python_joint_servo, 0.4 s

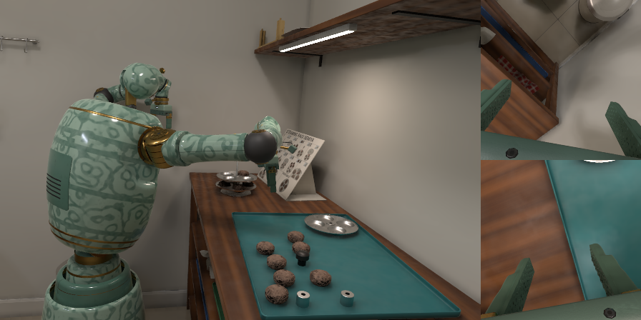R joints 133 74 -109 116 -126 112 47, 485 -386 115, 12 -10 -99, -68 -74 0, 66. L joints 144 57 -99 114 164 -128 105, 445 262 241, 0 0 -100, 0 100 0, 110. Torso joints 182. Base. Camera -511 -1144 450, 72 67 -19, 69 -72 6
right.servo_j([2.329, 1.287, -1.910, 2.027, -2.193, 1.952, 0.823])
right.gripper.move(0.066)
left.servo_j([2.505, 0.990, -1.721, 1.985, 2.864, -2.242, 1.826])
left.gripper.move(0.110)
torso.move(0.182)
base.move(0.000, 0.000, 0.000)

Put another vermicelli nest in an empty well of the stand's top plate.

right.servo_j([2.386, 1.602, -1.911, 2.085, -2.406, 2.088, 0.556])
